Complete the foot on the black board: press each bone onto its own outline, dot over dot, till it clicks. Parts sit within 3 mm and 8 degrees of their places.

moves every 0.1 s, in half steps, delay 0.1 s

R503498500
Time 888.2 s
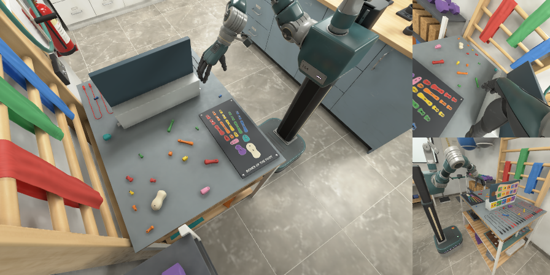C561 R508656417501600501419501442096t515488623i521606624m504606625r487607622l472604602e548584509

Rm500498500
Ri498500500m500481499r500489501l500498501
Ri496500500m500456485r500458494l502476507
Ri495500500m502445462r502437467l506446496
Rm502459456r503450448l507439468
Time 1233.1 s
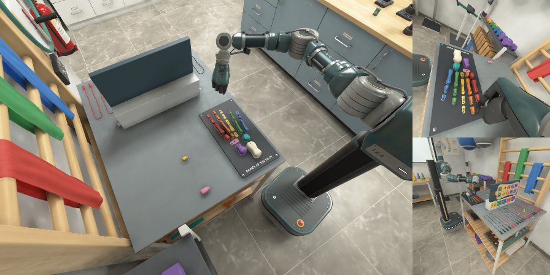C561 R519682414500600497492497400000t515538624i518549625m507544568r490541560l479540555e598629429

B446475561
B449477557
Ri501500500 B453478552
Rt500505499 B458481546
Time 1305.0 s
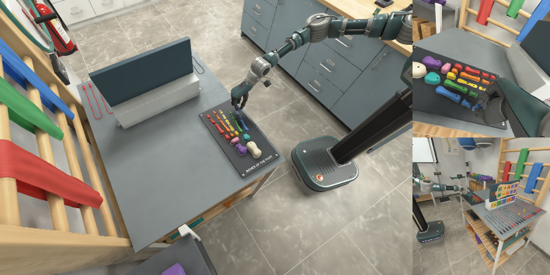C561 R540706407505597475406496468001t515534625i516557626m507544571r490541562l479539557e629640471

hold
hold
hold
hold
R506498497
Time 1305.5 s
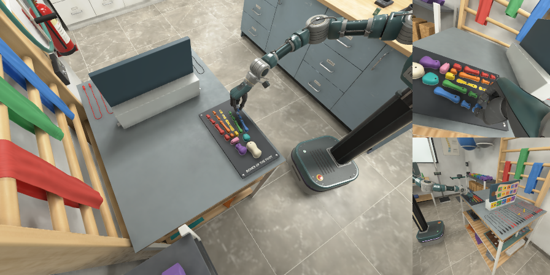C561 R540706407505597474405496468001t515534625i516557626m507544571r490541562l479539557e629641470

R506496497
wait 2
R503498497
hold
R503502497500498500500
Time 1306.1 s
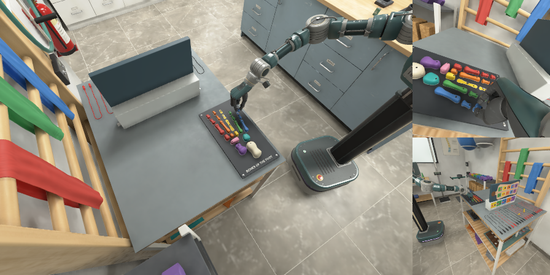C561 R540706406504597474405496468001t515534625i516557626m507544571r490541562l479539557e629641470

R501508499
R501512499
R501512501
R503512500
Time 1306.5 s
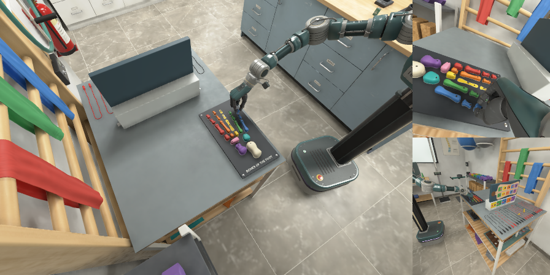C561 R540708406505596474406496467001t515534625i516557626m507544571r490541562l479539557e629642469

R503510500
R501508499
R501506499
R504504499
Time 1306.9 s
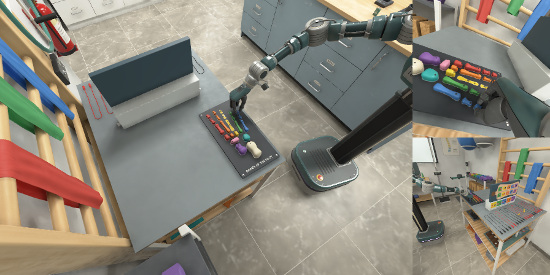C561 R540711407505596474405496468001t515534625i516557626m507544571r490541562l479539557e629643469

hold
hold
hold
hold
Rt500503499
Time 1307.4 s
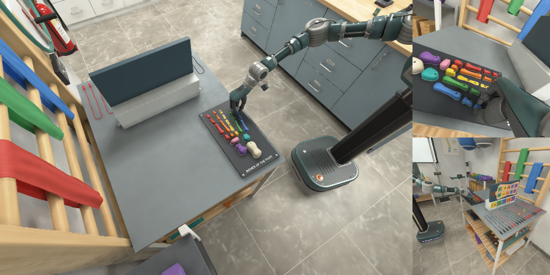C561 R540711407505596474405496468001t515534625i516557626m507544571r490541562l479539557e629643468

Rt500501500i500499500
Rt500499500i500501500
Rt500499500i500501500
Rt500498500i500502500
Rt500497500i500503500
Rt500495500i499506500m500500501r500500501
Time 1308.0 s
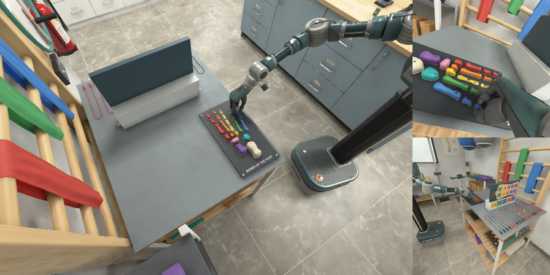C561 R540711407505597474405496468003t515533625i516559626m507544571r490541562l479539557e629643469

Ri499504499m500500502r500500502l500500502
Rt500497499
Rm500500502r500500502
Rt500501499l500500501
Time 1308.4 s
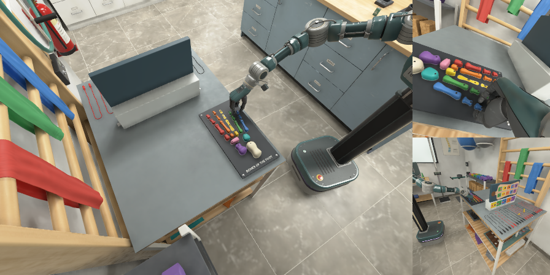C561 R540711407505597474405496468010t515528624i515563625m507544573r490541564l479539558e629643469

R503492497t500502500r500499501
R503488497r500499501l500500501
R503484497
R504484499503498500500t500502500i500498500
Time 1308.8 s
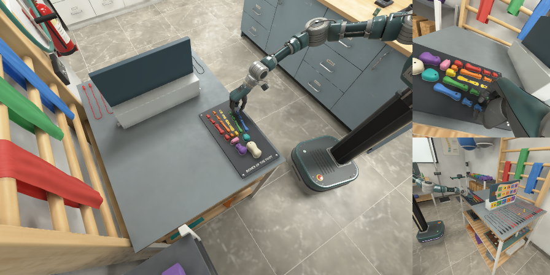C561 R540710407505596474405496468008t515530624i515563625m507544574r490540566l478539559e629643469

R503488497516498502500t500504500i501496500
R503496497528500503500t500504500i501496500
R503498494521500502500t500504500i501496500
R503498497508500500500t500504500i500496500
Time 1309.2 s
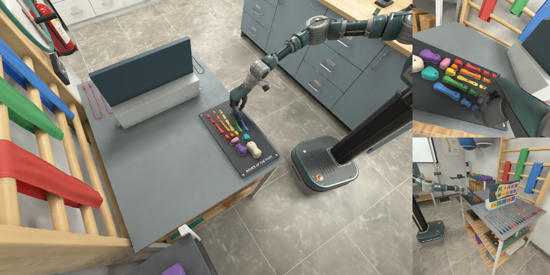C561 R540709407504599485406499467004t515533624i516560625m507544574r490540566l478539560e627640468

Rt500504500i500496500
Rt500504500i500495500
Rt500504500i501495500
R503500497t500504500i501495500
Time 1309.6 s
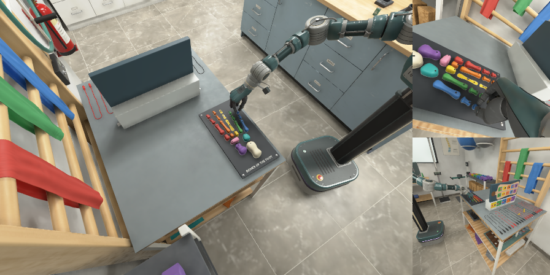C561 R540709407504599488406500467000t515538624i516554626m507544574r490540566l478539560e627640467

R503504497t499504500
R504510499t500503499i500496499
R503520500t500508497i501490497m500499498r500501498l501500499
R503532500t501513495i502486495m500500497r500500497l501500497
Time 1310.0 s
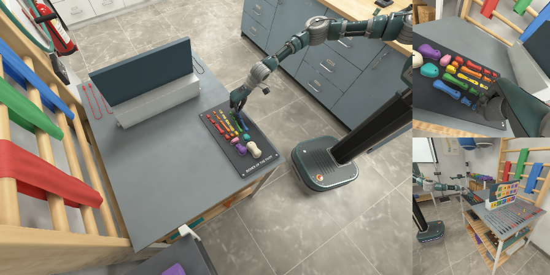C561 R540709407504599488406500467000t515541625i517551626m507544574r490540566l478539560e627640467

R504542501t502515495i503485494m500500497r500500497
R506550503t501515495m500500497r500500497l501500497
R507550501t501512496i502491496m500500497r500500497
R507550501t501511497i502491497m500500497r500500497l500500498
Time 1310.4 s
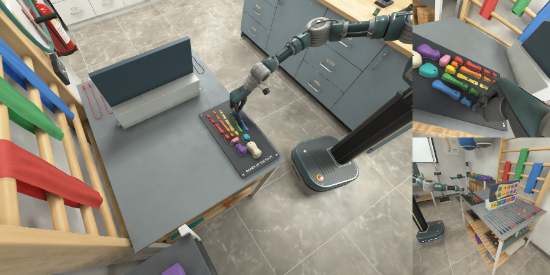C561 R539710407502599487406498467000t515541624i517549625m507544570r490540562l479539556e627642465

Rt501515495i502487495m500500497r500500497l500500498
Rm500500497l500500498
R507546499t499514495i500489495m500500497r500501498l500501498
R507528496t498508497i497496498m500501498
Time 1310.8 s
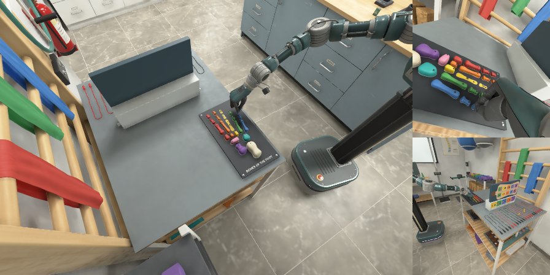C561 R539710407502599487406498467000t518542624i521546624m507544566r490540559l479540554e627642465

R511504494t498508498r499501500
R518472490504488499500t500502499i496501500m500500502r500500501l500500501e501476521
R531438483504476501500t502493500i498510501m500500506r500498503l501498503
R560416464503466503500t503487500i498516500r500499506l500499505
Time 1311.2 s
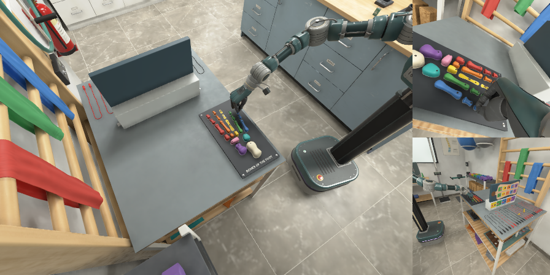C561 R540709406505599489407500464000t512541624i517549625m507545565r490541558l479540553e627640467

R587418448503456503500t503488500i498515500m499500506
R598430437504452501500m500500502l500500502
R599440433504452501500m500500502r500500502l500500502
R601448431504452501500m500500502r500500502
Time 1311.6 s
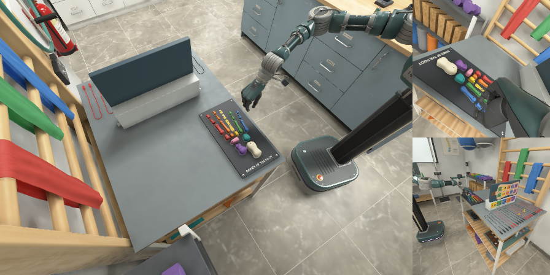C561 R556692397505600493422500438011t515528624i515565625m506544572r490540564l478539558e629633475

R604450431503450503500i500501500e499480504
R606450431503450503500m500499501r500501501
R606454431503452503500
R608456430501452501500
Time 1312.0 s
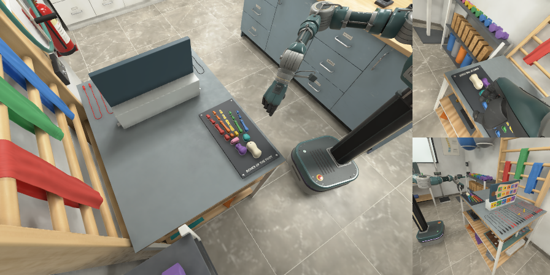C561 R578681383504600497449500414012t515527624i515566625m506544574r490540566l478539559e629629476

R608458430501452501500
R606460431501452504500e479488465
R604462431501452504500e476484459
R594466438500458503500
